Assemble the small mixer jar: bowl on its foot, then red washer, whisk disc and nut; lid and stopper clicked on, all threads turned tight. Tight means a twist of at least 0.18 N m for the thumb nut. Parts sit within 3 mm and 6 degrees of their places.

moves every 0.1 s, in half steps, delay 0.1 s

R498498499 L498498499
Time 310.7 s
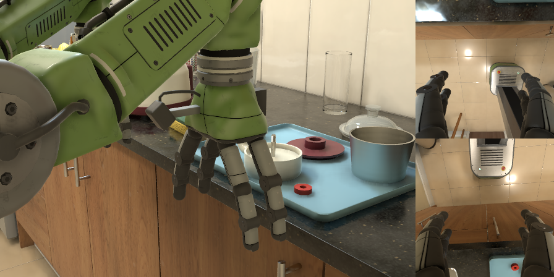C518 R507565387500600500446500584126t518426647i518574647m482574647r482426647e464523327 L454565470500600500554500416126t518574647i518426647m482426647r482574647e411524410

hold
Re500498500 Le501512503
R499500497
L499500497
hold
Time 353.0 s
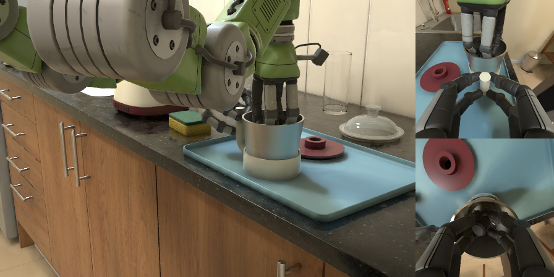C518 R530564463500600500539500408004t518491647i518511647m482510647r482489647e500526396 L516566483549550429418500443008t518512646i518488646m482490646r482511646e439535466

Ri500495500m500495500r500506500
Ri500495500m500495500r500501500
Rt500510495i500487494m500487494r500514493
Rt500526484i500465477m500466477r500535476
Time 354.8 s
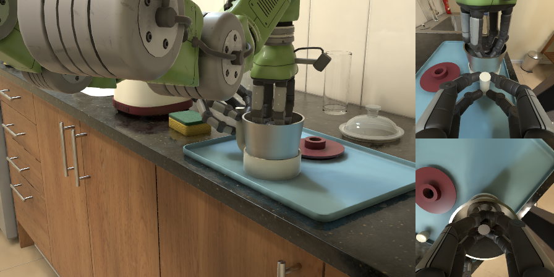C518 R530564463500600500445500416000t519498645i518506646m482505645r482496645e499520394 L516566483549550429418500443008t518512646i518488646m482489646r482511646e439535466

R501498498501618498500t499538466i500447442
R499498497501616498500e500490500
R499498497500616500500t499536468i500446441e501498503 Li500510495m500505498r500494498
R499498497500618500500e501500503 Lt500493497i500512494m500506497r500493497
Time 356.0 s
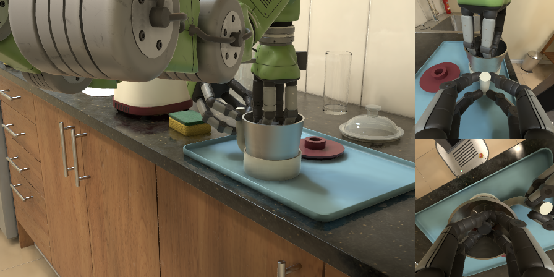C518 R530564463500600500502500600000t519501642i518508647m482505645r482497645e499517394 L517566483549550429417500444007t519512646i518488646m482490646r482510646e439535466

R499500497500618500500e500500500 Lt500493497i500512494m500507497
R497500496500616500500e500502500 Lt500494497i500511495m500506498r500494497
R497500496500616500500e502504501 Lt500495498i500509496m500504499r500495498
R499500497500618500500e500500500
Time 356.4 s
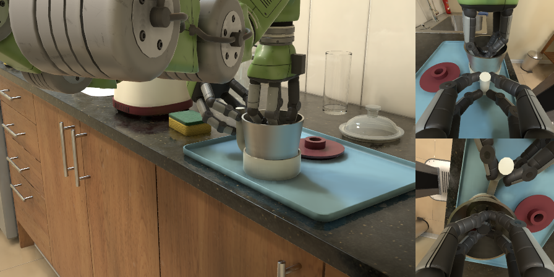C518 R530564463500600500577500564000t519501642i518508647m482505645r482496645e499517394 L517566483549550429417500444008t519512646i518488646m482490646r482510646e439535466

R499500497500618500500t499535469i500445441m500449444r500551443e502500501
R498498499501618498500t499526480i500453459m500457462r500543461e500502500 Lm500504498
R498498499501618498500t499504496i500478487m500483489r500517489
R498500499502618501500t499487503i500503499m500506500r500493500e500496500
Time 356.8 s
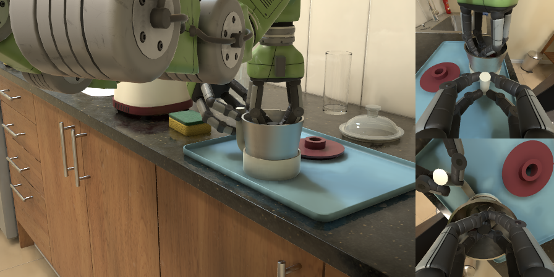C518 R530564463500600500598500482000t519501643i518508647m482505645r482496645e498516394 L516566483549550429417500443008t519512646i518488646m482490646r482510646e439535466

R498498499502600501500t500486504i500506500m500509501r500489501
R497498501500522500500 Li500510495m500505498
R497498501500436500500t500493502i500506501r500491502
R499500497500392500500
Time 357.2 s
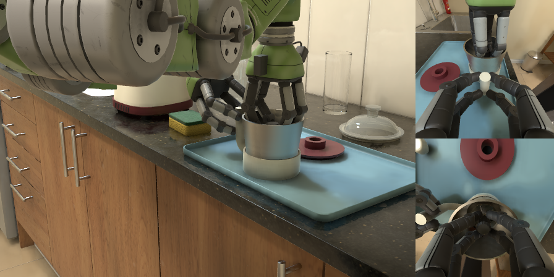C518 R530564463500600500584500446010t519487647i518512646m482513646r482488646e499516394 L516566483549550429418500443008t519512646i518488646m482490646r482511646e439536466

R499498497500382500500t500499500r500498501
R499500497500382500500
R499500497500382500500t500501500
R499500497500382500500
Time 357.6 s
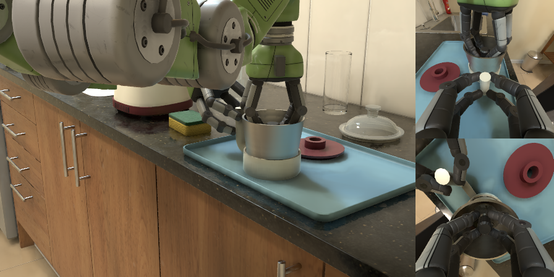C518 R530564463500600500596500527013t519485647i518514646m482514646r482486647e499520395 L516566483549550429418500443008t519512646i518488646m482490645r482511646e439536466

R499500497500382500500
R499500497500384500500
R499500497500384500500
R499500497500382500500e501502503
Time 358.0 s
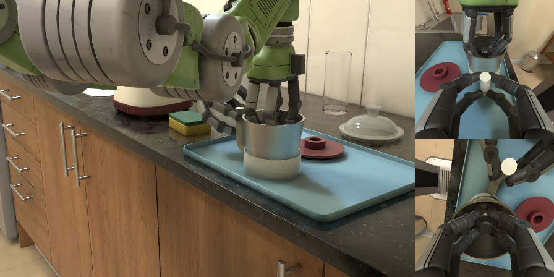C518 R530564463500600500542500591012t519486647i518514646m482514646r482486647e499524395 L516566483549550429418500443008t519512646i518488646m482490645r482511646e439536466

R499500497500382500500i500502500e502494501
R499500497500382500500r500498500
R499500497500384500500i500502501e503502504
R499500497498382499500e501498503
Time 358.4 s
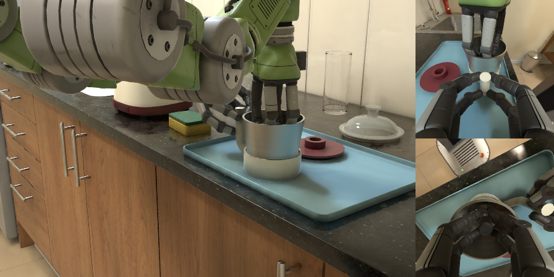C518 R530564463500600501458499591012t519486647i518514646m482514647r482487646e499523395 L516566483549550429417500443008t519512646i518489646m482490645r482511646e439535466

R499500497498382499500e503498504
R499500497500382500500e501500503
R499500497500382500500e504502502
R499500497500382500500r500497500e504502502
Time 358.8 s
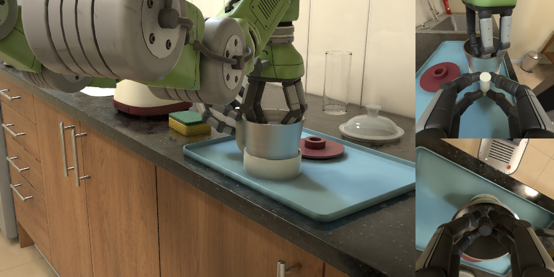C518 R530564463500600500404500527012t519486647i518514647m482514647r482486646e499523395 L516566483549550429417500444008t519512646i518489646m482490645r482511646e439535466

R498500499500384500500r500497501e503502504
R498500499500382500500e502500501 Li501509496m500504499
R498500499500382500500i500503500e502502501
R499500497500382500500e502502501
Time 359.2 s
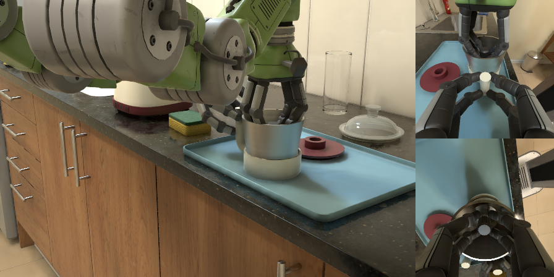C518 R530564463500600500417500444011t519486647i518513647m482514647r482485647e499523396 L516566483549550429417500444008t519512646i518489646m482490645r482511646e439535466

R499500497501384498500e500502500
R499500497501382498500
R497500496500382500500t500503500i500500501m500497500r500502500
R499500497500382500500t500505500i500496500m500495500r500505500
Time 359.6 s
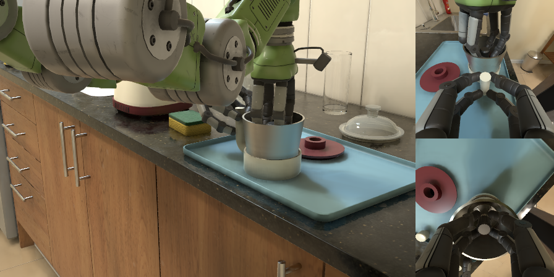C518 R530564463500600500488500401012t519486647i518514646m482514646r482485647e499525396 L516566483549550429418500443008t519512646i518489646m482490646r482511646e439535466

R499500497500390500500r500506500
R499498497500430500500t500505500i500495500m500495500r500506500
R499498497500474500500t500505500i500495500m500495500r500506500
Rt500505500i500495500m500495500r500506500
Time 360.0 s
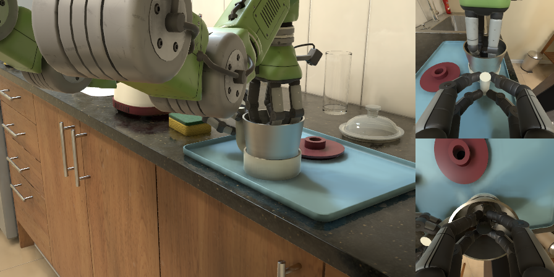C518 R530565463500600500549500413002t519492647i518510647m482508647r482491647e500527397 L517566483549550429417500443008t519512646i518489646m482490646r482511646e439535466

Rt499502500i500497500m500498500r500502500
Rt499515492i500478489m500479489r500522488
Rt499526484i500464476m500465476r500536475
R498498499500526500500t500534475i500455462m500455461r500546460
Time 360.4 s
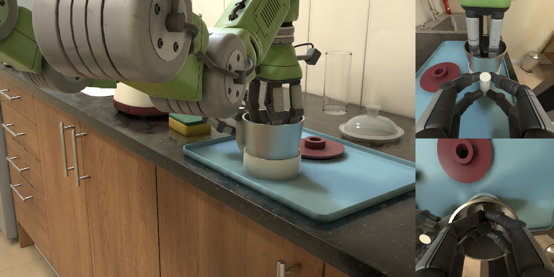C518 R530565463500600500549500413000t518495646i518506646m482504646r482495646e500527397 L516566483549550429417500444008t519512646i518488646m482490646r482511646e439535466

R498496499500572500500t500533476m500458464r500543463
R499496497501604498500i500459465
R499496497501616498500t499533475i500457462m500457462r500545460
R499496497502618501500t499536470i500453454m500454454r500548452
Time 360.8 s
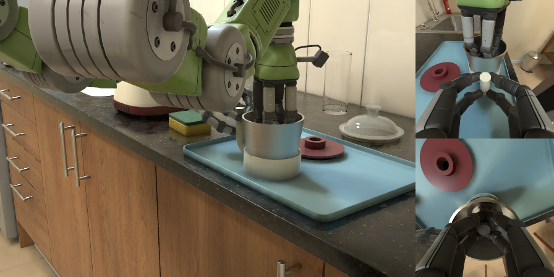C518 R530565463500600500497500400000t519496646i518504645m482503645r482496646e499524396 L517566483549550429417500444008t519512646i518488646m482490646r482511646e439535466

R499498497502618501500t499539465i500451447m500451447r500551445
R499498497500618500500t500541463i500449443m500450444r500552441
R499498497500616500500
R499498497501618498500
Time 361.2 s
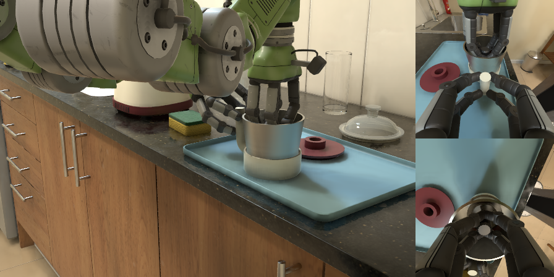C518 R530565463500600500422500438000t519496646i518504645m482503645r482496646e499519394 L517566483549550429417500444008t519512646i518488646m482490646r482511646e439535466

R499496497501618498500i500450444e498488499
R499496497500616500500m500451445e502498501 Lt500493497i501510496m501505498r501493497
R499496497502616501500e503500504 Li501511495m501507497r501492496
R499498497500618500500e502500501 Lt500492496i501512495m501508497r501490496
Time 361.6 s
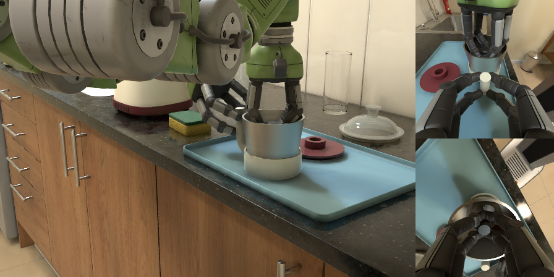C518 R530565463500600500402500519000t520497645i518504645m482502644r482496646e498517394 L517566483549550429417500444007t519512646i518488646m482489646r482510646e439535466

R499498497500618500500 Li501513495m501508497r501491496
R499498497500618500500e502498501 Li501513495m501508497r501491496
R500498496500618500500e502504501 Li501513495r501491496
R500498496500618500500t498539465i500450445e502502501
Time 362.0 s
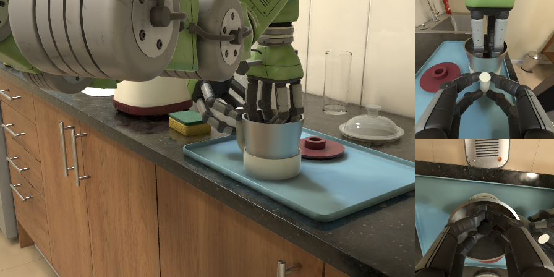C518 R530565463500600500451500587000t520497644i518503645m482502644r482495646e498517394 L517566483549550429418500443007t519511645i518489646m482489646r482510646e439536466

R501496498503618499500e502500501
R499498497501618498500e502502501
R499498497500616500500e501498503
R499496497502616501500e502498501
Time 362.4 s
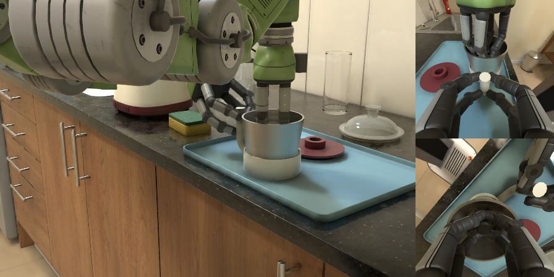C518 R530565463500600500534500594000t520497645i518504645m482502644r482494646e498517394 L517566483549550429418500443007t519512645i518489646m482489646r482510646e439535466

R499496497502618501500e502498501 Lt499494497i501511495m501507497r501493497
R499498497500618500500e502498501 Lt499495498i501509496m501505498r501495498
R499496497500618500500e501500503 Li501509496m501505498r501495498
R499498497501618498500t499537469i500452451m500453452r500551447e502504501 Li501508496m501505498r501495498
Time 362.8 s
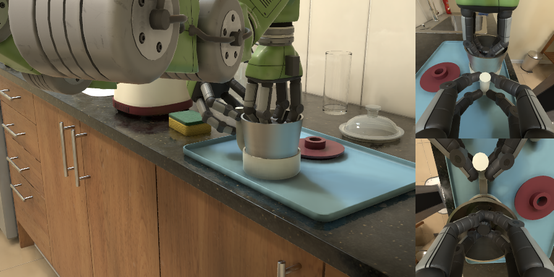C518 R530565463500600500594500535000t520496645i518504645m482502644r482494646e499516394 L516566483549550429418500443007t518512645i518489646m482489646r482510646e439535466

R499498497501616498500t499522486i500469478m500471479r500534475e500498500 Li501508496m501505498r501495498
R498496499502618501500t499499499i500498498m500501499r500504496e502498501
R498496499502618501500t499490502i500510502m500513503r500491501
R499498497500566500500r500492500
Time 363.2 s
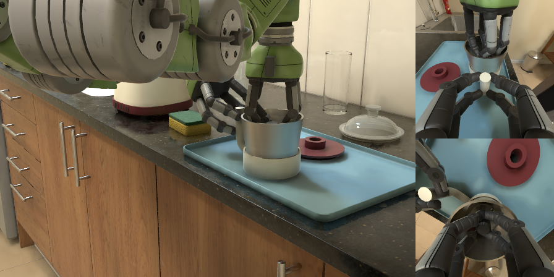C518 R530565463500600500588500452000t519493645i518505645m482503644r482493646e498516394 L516566483549550429418500443007t518512646i518489646m482489646r482510646e439535466

R499498497500474500500t499494501
R497500496500408500500i500505501
R499500497500386500500i500502500
R499500497500382500500
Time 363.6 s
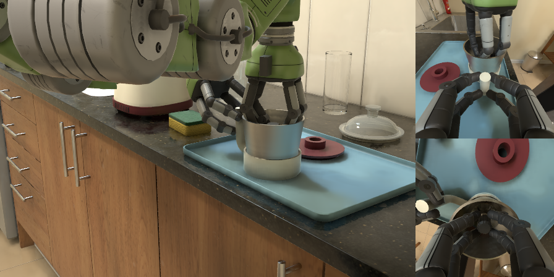C518 R530564463500600500597500474012t518486647i518514647m482513647r482486647e499517394 L516566483549550429418500443008t518512646i518488646m482489646r482511646e439535466

R499500497500384500500
R499500497500382500500
R499500497500382500500m500501500
R499500497500382500500
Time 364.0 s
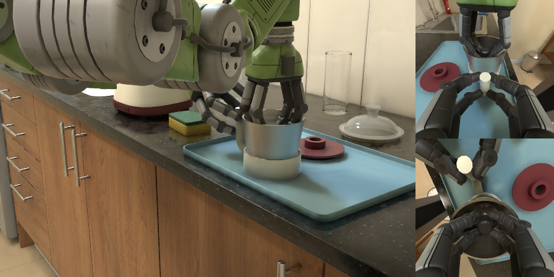C518 R530564463500600500582500557012t518486647i518514647m482514647r482487646e499521395 L516566483549550429418500443008t518512646i518488646m482490646r482511646e439535466

R499500497500382500500
R498500499500382500500m500501500r500498500e503506504
R498498499500384500500
R499498497500384500500e503502504
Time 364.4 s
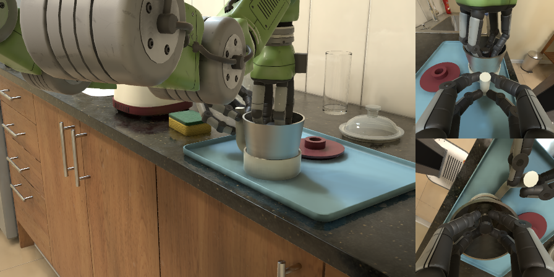C518 R530564463500600500510500599012t518486647i518514647m482514647r482487646e499523395 L516566483549550429418500443008t518512646i518488646m482490646r482511646e439535466

R499500497500382500500r500498501e504500502
R499500497500382500500
R499500497500384500500i500501500r500498501e501500503 Le501502503
R499500497500384500500e502496501
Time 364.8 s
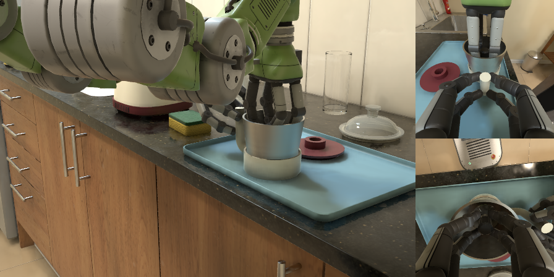C518 R530564463500600500431500573012t518486647i518513646m482515647r482486647e499523395 L516566483549550429418500443008t518512646i518488646m482490646r482511646e439535466

R498500499500382500500i500502500e502498501
R499500497498382499500i500502501e501500503
R499500497498382499500e501502503
R499498497500382500500i500503501e502502501
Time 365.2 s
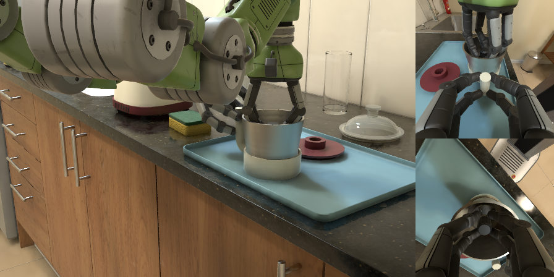C518 R530564463500600499400500495012t518486647i518513646m482515647r482486647e499523396 L516566483549550429418500443008t518512646i518488646m482490646r482511646e439535466

R498498499502382501500e502502501
R498500499500382500500e502500501
R499500497501382498500e502502501
R499500497500382500500e500502500
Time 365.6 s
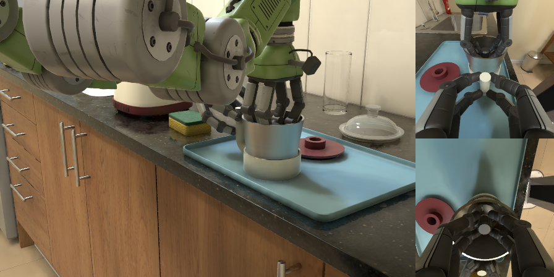C518 R530564463500600500439500421012t518486647i518514647m482515646r482486647e499523396 L516566483549550429418500443008t518512646i518488646m482490646r482511646e439535466

R499500497500384500500
R499500497500384500500t500505500i500495500m500495500r500505500
R499500497500382500500
R499500497500432500500t500505500i500495500r500506500
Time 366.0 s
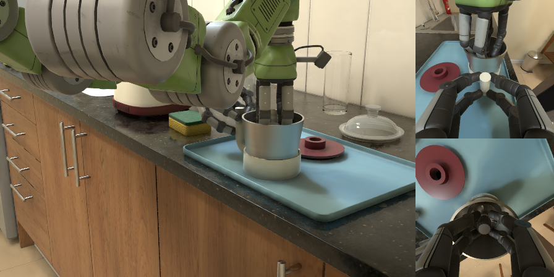C518 R530565463500600500520500402008t518488647i518513647m482513647r482487647e500526396 L516566483549550429418500443008t518512646i518488646m482490646r482511646e439535466

R499498497503524499500t500505500i500494500m500495500r500506500
R497498496502592501500t500505500i500495500m500495500r500506500
R499498497500614500500t501500500i500495500m500495500
R499498497500618500500t500510495i500486493m500487494r500514493
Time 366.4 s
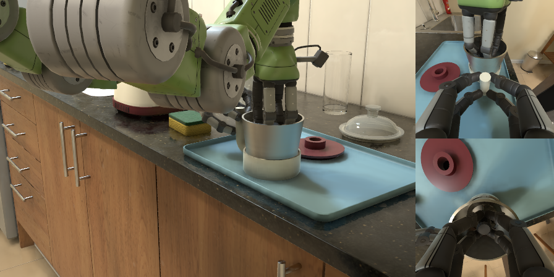C518 R530565463500600500497500400000t518493647i518507647m482508647r482494647e499523395 L516566483549550429417500444008t518512646i518488646m482489646r482511646e439535466

R499498497500618500500t500528483i500462473m500463474r500538473
R499498497500616500500t500541467i500450448m500449449r500551447
R501498498501616498500t500543462i500448441m500449443r500551441
R501498498501616498500r500550442
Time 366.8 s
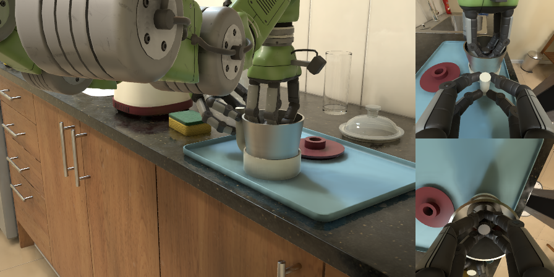C518 R530565463500600500422500437000t519496646i518504646m482504645r482498645e499519394 L517566483549550429418500443008t518512646i518488646m482490646r482511646e439535466

R499496497500616500500t499541464e500486500
R499496497500616500500m500449444e502496501
R499498497500616500500t499540465e502502501 Lt501493497i500510496r500493498
R499498497502616501500e502502501 Lt501492497i500511496m500507498r500492497
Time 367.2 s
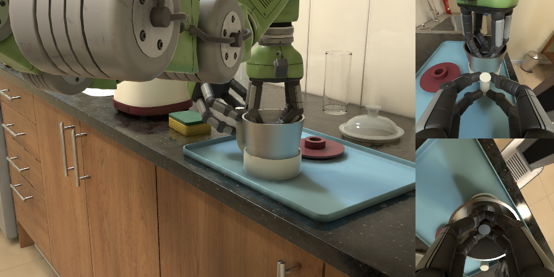C518 R530565463500600500402500518000t519496645i518505646m482505645r482498645e499517394 L517566483549550429418500443008t518512646i518488646m482489646r482511646e439535466

R499496497503616499500e500500500 Lt501492496i500512495m500508497r500491496
R499496497501616498500t499537470i500450449m500451451r500548450e502498501
R499498497500616500500t499521486i500467475m500468477r500531476e503498504 Lt500493497m500507497r500492497
R499498497500618500500t499498499i500497496m500497497r500501497e503502504 Lm500509497r500491497
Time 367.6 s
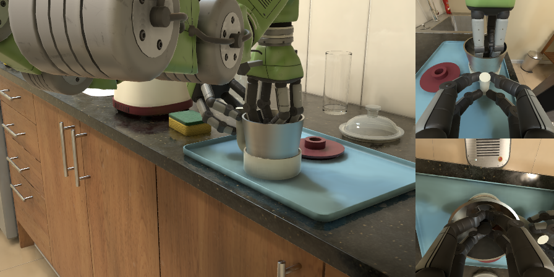C518 R530565463500600500448500586000t519496645i518505646m482505645r482497645e498517394 L517566483549550429418500443007t519511645i518488646m482489646r482510646e439535466

R500498496500618500500t500490502i500509501m500509501r500489501e502502501
R500498496500592500500 Li500513494
R499498497502544501500i500508502e502502501 Lt500494497i500511495m500506497r500493497
R498498499502512501500i500506501r500495501 Lt500495498i500509497m500504499r500495498e501496503
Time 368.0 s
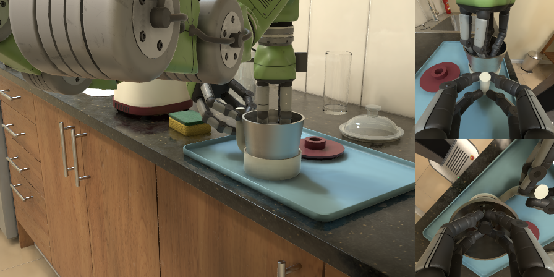C518 R530565463500600500518500598008t519488647i518511646m482512646r482489646e498517394 L516566483549550429418500443007t519512646i518489646m482490646r482511646e439536466

Rt500499500i500502500
hold
Li500509496m500504498
R499490497499492497500
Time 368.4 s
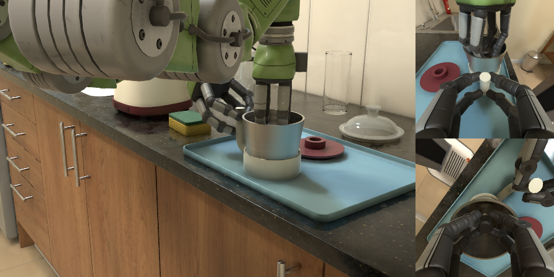C518 R530564463500600500520500598012t519486647i518514647m482514646r482486646e498517394 L516566483549550429418500443008t519512646i518488646m482490646r482511646e439535466

R497472496499478497500
R496460498500454496500t500494500i500506500m500506500r500494500
R496464500500426491500t500491500i500509500m500508500r500492500e496508503 Le501498503
R494472499502410488500i500508500e494522499 Le501496503
